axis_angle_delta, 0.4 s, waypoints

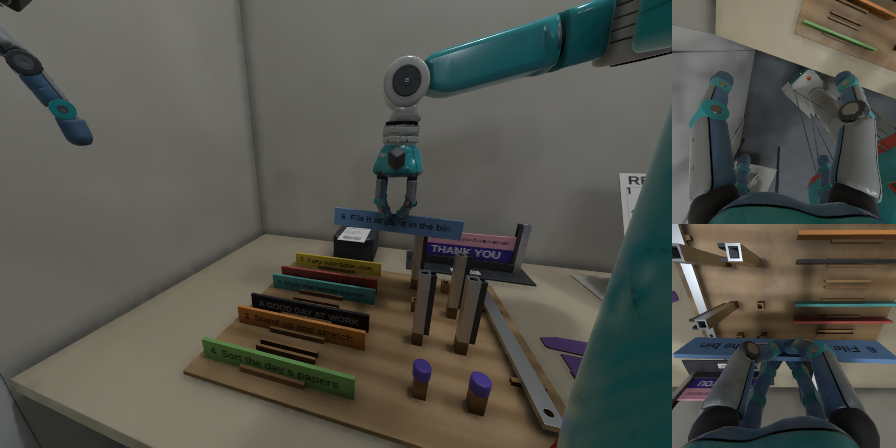R 357 -444 193, 0 0 -100, 96 -30 0, 6, tips 0 -9 123, 9 0 123, 0 11 122, -11 0 123. L 418 6 325, 0 0 -100, 0 -100 0, 126, tips 0 73 123, 73 0 123, 0 -73 123, -73 0 123. Base. Head -46 17. Camera 142 -67 310, 66 -68 -30, -72 -70 0

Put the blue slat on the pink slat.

right position: -2.8 -14.9 0.4; rotation: 0.41 -0.91 -0.10 0.6; gripper: 0.0; thumb: 0.0 1.4 -0.8; index: -1.8 0.0 -1.1; middle: -0.1 -1.8 -1.1; ring: 2.0 0.0 -1.2
left position: 0.0 0.0 0.0; rotation: 0.20 -0.98 0.00 0.1
base: 0.0 0.0 0.0
